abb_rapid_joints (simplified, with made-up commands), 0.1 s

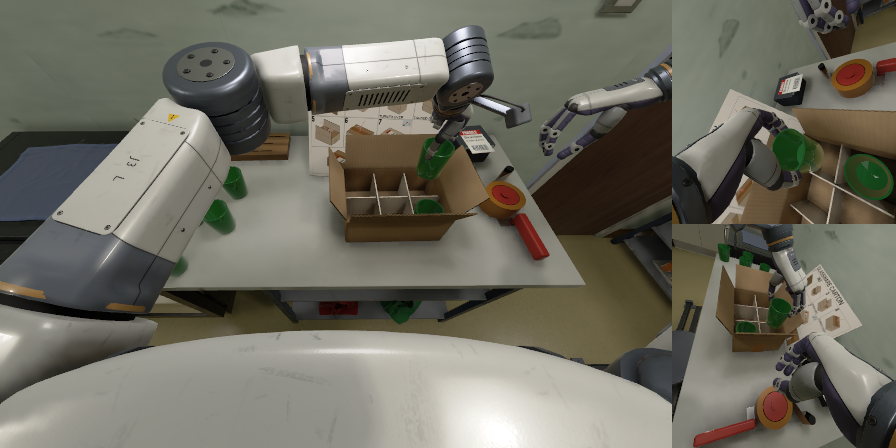R joints 63 67 -35 71 109 -104 -46, 498 -458 247, -21 12 -97, 51 86 0, 10, tips 15 34 124, 21 59 125, 4 59 125, -12 60 122, -28 62 109. L joints 98 -11 -91 69 69 -66 42, 554 -239 213, 8 9 -99, -74 68 0, 63, tips 15 -9 124, 24 -87 126, 6 -87 125, -10 -42 56, -22 -42 51. Torso joints 697. Base. Head 0 57. Camera 120 0 555, 54 0 -84, 0 -100 0
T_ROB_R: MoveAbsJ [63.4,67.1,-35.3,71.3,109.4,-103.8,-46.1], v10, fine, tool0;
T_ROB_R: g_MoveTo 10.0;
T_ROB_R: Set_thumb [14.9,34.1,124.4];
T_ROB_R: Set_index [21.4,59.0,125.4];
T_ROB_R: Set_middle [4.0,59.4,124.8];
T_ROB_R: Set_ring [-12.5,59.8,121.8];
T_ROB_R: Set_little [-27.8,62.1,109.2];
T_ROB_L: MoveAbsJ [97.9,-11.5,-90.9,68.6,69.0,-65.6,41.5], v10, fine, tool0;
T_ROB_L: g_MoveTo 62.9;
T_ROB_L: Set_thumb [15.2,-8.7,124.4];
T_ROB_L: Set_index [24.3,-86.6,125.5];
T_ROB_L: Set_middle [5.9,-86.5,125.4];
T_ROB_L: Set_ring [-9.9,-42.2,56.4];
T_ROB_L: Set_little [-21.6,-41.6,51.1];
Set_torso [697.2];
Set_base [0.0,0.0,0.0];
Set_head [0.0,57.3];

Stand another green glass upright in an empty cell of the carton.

T_ROB_R: MoveAbsJ [62.8,67.4,-35.2,71.7,109.6,-103.3,-46.2], v30, fine, tool0;
T_ROB_R: g_MoveTo 10.1;
T_ROB_R: Set_thumb [15.1,33.8,124.0];
T_ROB_R: Set_index [21.4,59.2,125.5];
T_ROB_R: Set_middle [4.0,59.5,124.9];
T_ROB_R: Set_ring [-12.5,59.7,121.9];
T_ROB_R: Set_little [-27.7,62.1,109.2];
T_ROB_L: MoveAbsJ [96.4,-11.2,-91.6,69.4,67.3,-65.0,42.5], v100, fine, tool0;
T_ROB_L: g_MoveTo 48.2;
T_ROB_L: Set_thumb [16.2,-30.0,121.5];
T_ROB_L: Set_index [23.5,-75.6,125.3];
T_ROB_L: Set_middle [5.7,-74.8,123.2];
T_ROB_L: Set_ring [-10.4,-41.7,56.9];
T_ROB_L: Set_little [-20.9,-40.8,51.6];
Set_torso [700.3];
Set_base [0.0,-0.1,0.0];
Set_head [0.1,57.3];
